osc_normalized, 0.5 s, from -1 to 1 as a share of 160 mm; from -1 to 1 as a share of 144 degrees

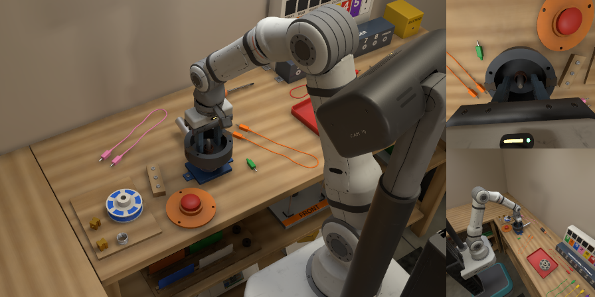R 509 75 944, 1 0 -100, 0 100 0, 40. Base. Camera -334 593 1920, 59 -39 -71, -53 -84 2

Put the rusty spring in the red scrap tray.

[0.000, 0.000, -0.068, 0.000, 0.000, -0.002, 0.27, 0.000, 0.000, 0.000]
